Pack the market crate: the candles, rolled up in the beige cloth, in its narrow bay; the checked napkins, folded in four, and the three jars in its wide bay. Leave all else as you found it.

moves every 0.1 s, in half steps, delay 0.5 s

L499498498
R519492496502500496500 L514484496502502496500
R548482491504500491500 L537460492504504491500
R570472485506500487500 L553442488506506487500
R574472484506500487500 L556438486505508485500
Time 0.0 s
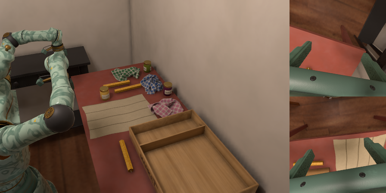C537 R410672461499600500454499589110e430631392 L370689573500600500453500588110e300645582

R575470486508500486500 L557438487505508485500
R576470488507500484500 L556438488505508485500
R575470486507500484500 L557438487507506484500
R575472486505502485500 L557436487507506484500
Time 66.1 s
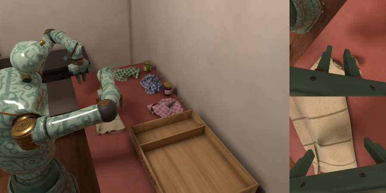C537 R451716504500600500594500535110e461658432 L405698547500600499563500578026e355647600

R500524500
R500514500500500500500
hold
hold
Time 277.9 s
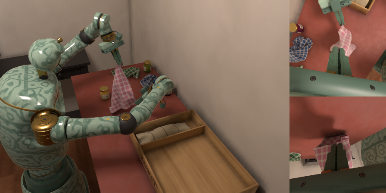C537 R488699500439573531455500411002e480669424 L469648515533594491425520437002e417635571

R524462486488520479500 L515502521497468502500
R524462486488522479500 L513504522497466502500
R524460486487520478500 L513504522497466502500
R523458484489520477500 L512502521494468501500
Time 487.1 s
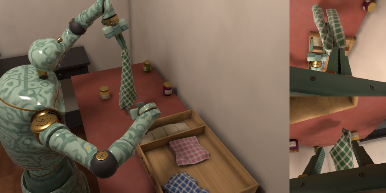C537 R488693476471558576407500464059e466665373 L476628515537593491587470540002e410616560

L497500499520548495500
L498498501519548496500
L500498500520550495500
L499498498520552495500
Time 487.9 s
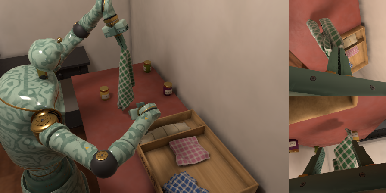C537 R488693476471558576407500464059e466665373 L476628515536593491588463471002e415622559

L497498499520552495500
L497498499519550496500e498500501
L500500500518548494500
L500498500518546494500e497496502
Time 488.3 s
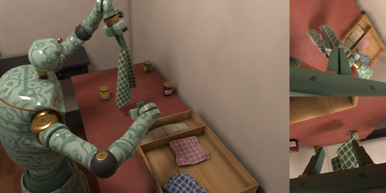C537 R488693476471558576407500464059e466665373 L476628515536593491571466438002e417624559

L497498499518544494500
L497498499516540495500e494492501
R498500501 L498500501514538496500
L498498501514534496500
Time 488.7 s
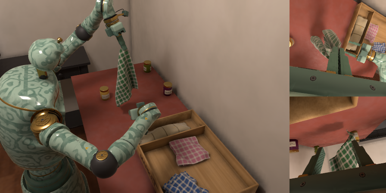C537 R488693476470558576407500464059e466665373 L476628515536593491538476411002e417624559

L497498499512532497500e502502499
L499498498512528497500e496498500
L499498498510524497500
L498498501508520498500
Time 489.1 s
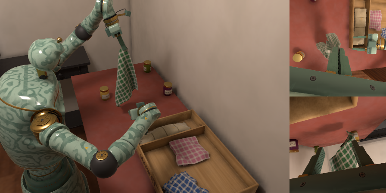C537 R488693476470558576407500464059e466665373 L476628515536593491509486401002e417624559

L498500501506518499500
hold
L499500498502504499500
hold
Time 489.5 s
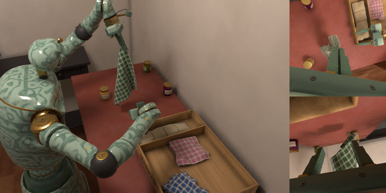C537 R488693476471558576407500464059e466665373 L476628515537593491488495401002e417624559

hold
hold
L498498501503504501500
L498498501504510500500e496494500
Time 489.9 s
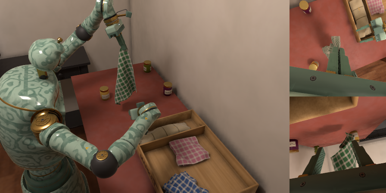C537 R488693476470558576407500464059e466665373 L476628515536593490480498402002e417625559

L497498499503510498500
L497498499503508498500
L497498499502508499500
L499500498503508501500
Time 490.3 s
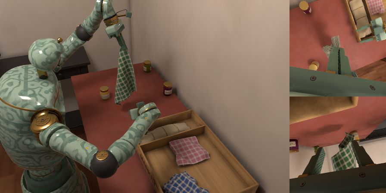C537 R488693476470558576407500464059e466665373 L476628515536593491479498402002e418624559

hold
hold
L498498501
hold
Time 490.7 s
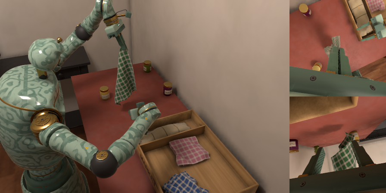C537 R488693476471558576407500464059e466664373 L476628515536593491473501404002e417624559

hold
hold
hold
hold
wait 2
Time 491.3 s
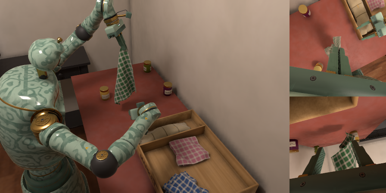C537 R488693476470558576407500464059e466664373 L476628515536593491471502404002e417624559

hold
hold
hold
hold
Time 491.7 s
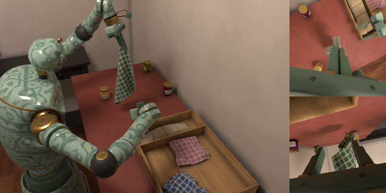C537 R488693476471558576407500464059e466664373 L476628515536593491471502404002e417624559

hold
hold
hold
hold
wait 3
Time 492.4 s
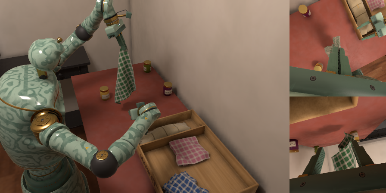C537 R488693476471558576407500464059e466664373 L476628515536593491471502404002e417624559

hold
hold
hold
hold
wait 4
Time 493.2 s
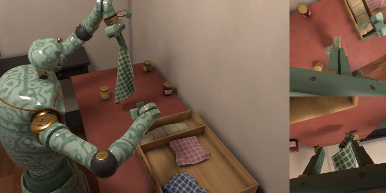C537 R488693476470558576407500464059e466664373 L476628515536593491471502404002e417624559

R499490522500506500492
R500482544500512500500
R500478556502514499492
R499480554502516499500
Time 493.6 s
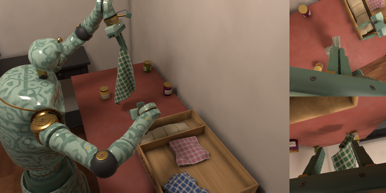C537 R488693476471558576407500464059e466664373 L476628515536593491471502404002e417624559

R499480554502516499492
R499478554500514500500
R499478554500514500492
R499480549502514499500
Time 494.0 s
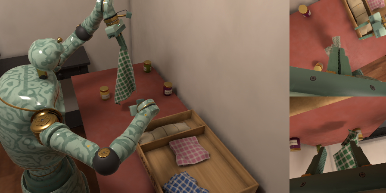C537 R489691482474558578405500469043e467664375 L476628515536593491471502404002e417624559

R499488531502510499492
R500494512
R500498500500500500492
hold
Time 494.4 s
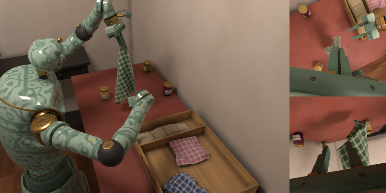C537 R489686495483558580402499480027e471660383 L476628515536593491471502404002e417624559

R497498499500500500495
hold
R497498499500500500497
R500500500500500500533
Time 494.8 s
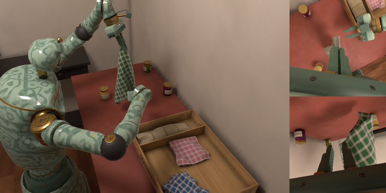C537 R489685499487557581401500484011e472658386 L476628515536593491471502404002e417624559

R499500503
R498500504
R497500506
R497500511
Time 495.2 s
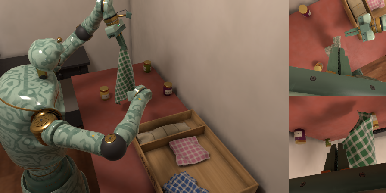C537 R489685499487557581401500484000e472658386 L476628515536593491471502404002e417624559

R497500518
R494500522e506488518
R494502525
R495500526
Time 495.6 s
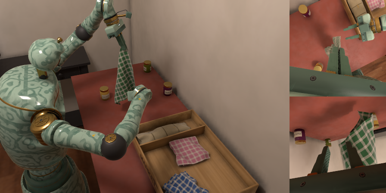C537 R489685499487557581401500484036e473658386 L476628515536593491471502404002e417624559

R496500525
R495502526
R494502525
R494500525
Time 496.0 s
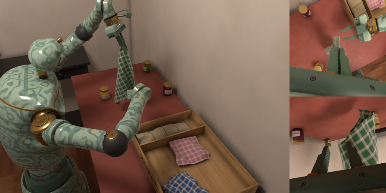C537 R488686504487557581401499484036e474657390 L476628515536593491471502404002e417624559

hold
R499500505
hold
hold
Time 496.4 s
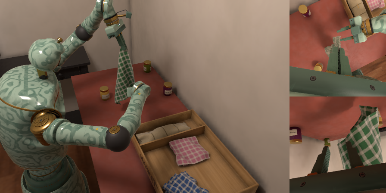C537 R487686509487558581401499484036e476656395 L476628515536593491471502404002e417624559

R497498499500500500492
hold
hold
R500498500499500498492
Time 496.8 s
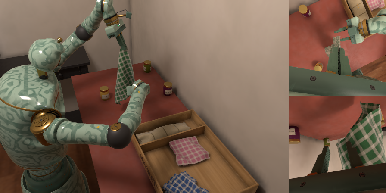C537 R487686511487557581401499484036e476656397 L476628515536593491471502404002e417624559

hold
R497500499500500500492
R497500499
R499498498500500500495
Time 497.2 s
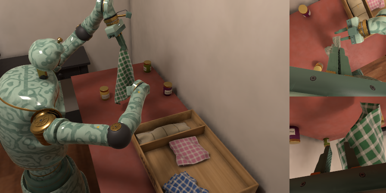C537 R487686511487557581401499484028e476656396 L476628515536593491471502404002e417624559

R500498500
R500498500502500499497
hold
R497500499500500500500
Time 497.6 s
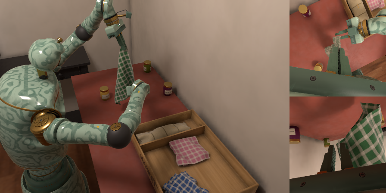C537 R487686511487558581401500484012e476656397 L476628515536593491471502404002e417624559

hold
hold
R500498500
hold
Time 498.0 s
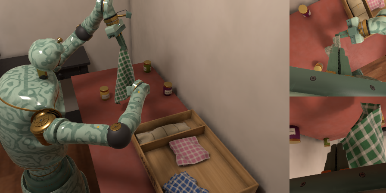C537 R487686511487557581401500484002e476656396 L476628515536593491471502404002e417624559

hold
hold
R504494491496498500500 L497506511500492496500e492502518
R508488482492494502500 L496512521499482494500
R508484479490492503500 L495514526498478492500
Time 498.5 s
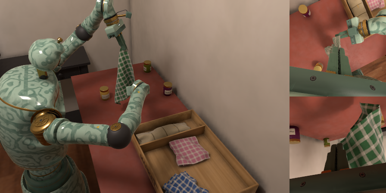C537 R487686511487558581401500484002e476656397 L476628515536593491471502404002e417624559

R508484479490492503500 L495516526498480492500
R510486478490492503500 L495516526499480494500
R508486479490492503500 L495516526497478495500
R507486477489494502500 L495514526497478495500
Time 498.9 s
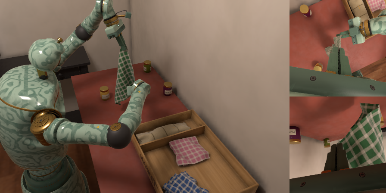C537 R488685509485560579402499483002e476655396 L475630517539592492477502403002e416625562

R507484477491494501500 L495516526498478492500
R508482479490494494500 L496518525497478490500
R510476482489496490500 L499522522496478489500
R510474482489498485500 L499524522493478488500
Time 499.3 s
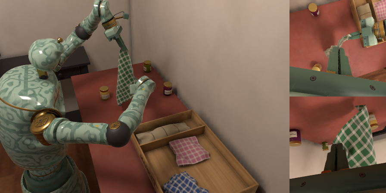C537 R490682505479564574403495477002e476653397 L475633522544590497492501400002e414627569

R509474483488498484500 L499524522493478488500
R508476482488498484500 L498524520493478488500
R508476482487498486500 L498526520496476489500
R509474481489498485500 L499524522495476487500
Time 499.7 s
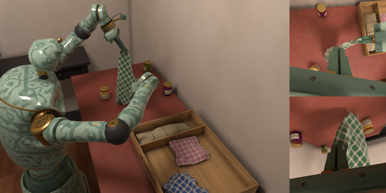C537 R492679501479570568404496474002e475649397 L474637528550587502508498400002e411630575

R510474482488498484500 L499524519495478487500
R510476482488498484500 L500524521493478488500
R509474483489498485500 L500526521493478488500
R505472488489498485500 L499526514487478489500
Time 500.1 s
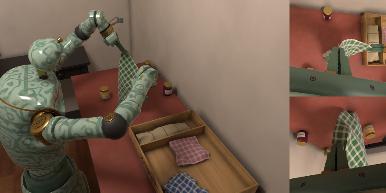C537 R494674497486577562404504473002e473643397 L474643532557582507524492403002e409633581

R501472495487500486500 L500528507481480491500
R502470499488500488500 L501528506478482490500
R502470499490500487500 L502530508478482490500
R501472497490500487500 L501530506476484491500
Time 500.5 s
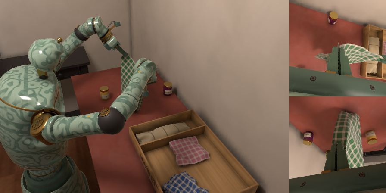C537 R496670494493582556405512471002e471639397 L475648536562578512536486408002e407636584

R499470498490500487500 L500528504475482489500
R500470500490500487500 L500528504475482489500
R502470499488500488500 L501530506478482490500
R501470497488498488500 L501530506478484490500
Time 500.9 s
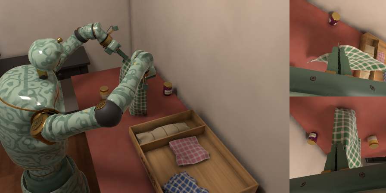C537 R497663493501587549407519469002e468631400 L475655538566574511548469418002e405642589

R499470498490500487500 L500530504476484491500
R496474505491502489500 L502530499474484492500
R494476510491502489500 L505532493474484492500
R494478513490502492500 L507534489474486492500
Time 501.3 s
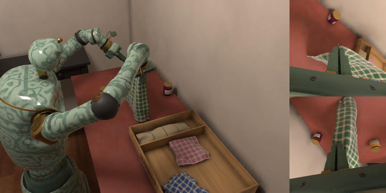C537 R497657492509590542409524467002e466626404 L476661539570571507555452432002e403648593

R494478513490504492500 L507536489475486494500
R494478513492504491500 L505534488475486494500
R494476513491504489500 L505534488474486495500
R494476513492504491500 L505534488473486493500
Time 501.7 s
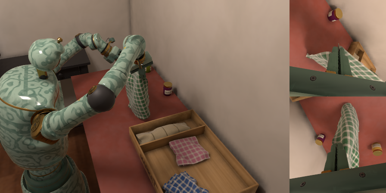C537 R496652493516592536410529466002e463620408 L477668539574567504559438449002e401654596

R493476516492504491500 L505536488475486494500
R493482516490504492500 L506536483476488495500
R491484517490504492500 L509536476477490497500
R491486519490504492500 L510536473477490497500
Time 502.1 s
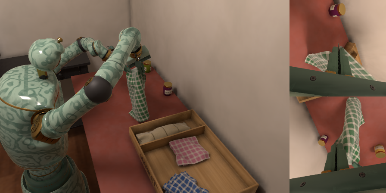C537 R495648496523593529411532466002e459616414 L478675537577564499560427467002e401661597

R491486519490504492500 L510536473477490497500
R491486519490506492500 L508536474478490499500
R492486518493506492500 L506534475480492498500
R493490511495502496500 L504524484487494498500
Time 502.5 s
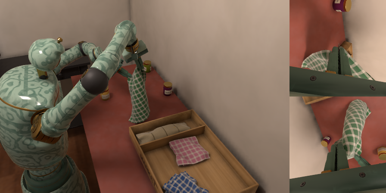C537 R494644500529593522412535466002e456612421 L480682533580560495559420486002e403668597

L501514495
hold
R500494496502500499500 L498506501500500504500
hold
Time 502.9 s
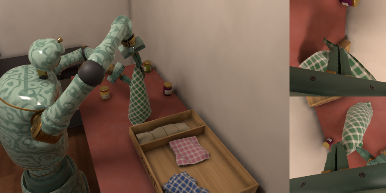C537 R492643504534593514413537467002e452610429 L482689528582557491557418502002e405675595

R499492498
hold
hold
hold
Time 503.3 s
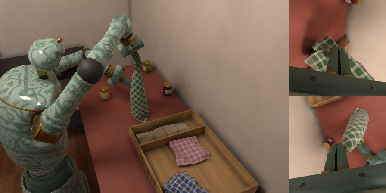C537 R492643505535593513413537467002e451609431 L482690527582556491556418505002e405676594

hold
hold
hold
hold
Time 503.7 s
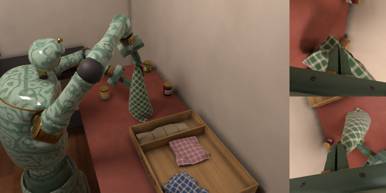C537 R492643505535593513413537467002e451609431 L482690527582556490557418505002e405676594

hold
hold
hold
hold
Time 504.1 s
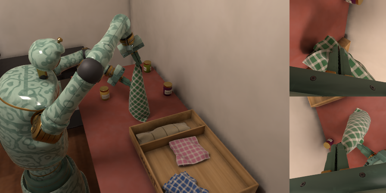C537 R492643505535593513413537467002e451609431 L482690527582556490557418505002e405676594

hold
hold
hold
hold
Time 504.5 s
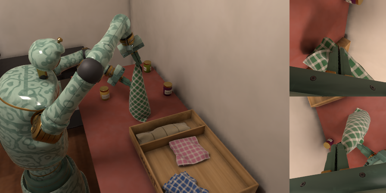C537 R492643505535593513413537467002e451609431 L482690527582556490557418505002e405676594

hold
hold
hold
hold
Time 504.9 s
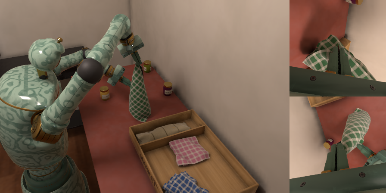C537 R492643505535593513413537467002e451609431 L482690527582556490557418505002e405676594

hold
hold
hold
hold
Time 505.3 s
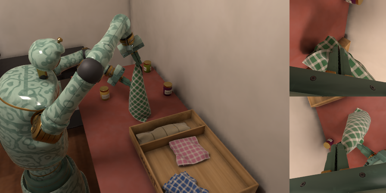C537 R492643505535593513413537467002e451609431 L482690527582556490557418505002e405676594

hold
hold
hold
hold
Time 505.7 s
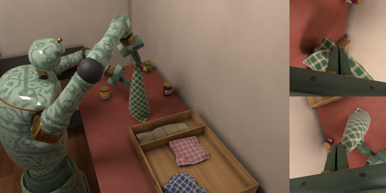C537 R492643505535593513413537467002e451609431 L482690527582556490557418505002e405676594

hold
L497502502501498502540
L492500502501498502540
L492498502501500502536
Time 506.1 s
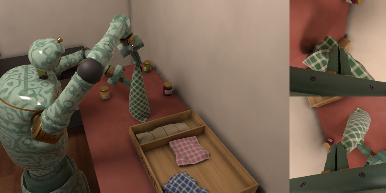C537 R492643505535593513413537467002e451609431 L482690527582556490557418505002e405676594

L489492502501500502500
L480486502
L469478502
L462474502
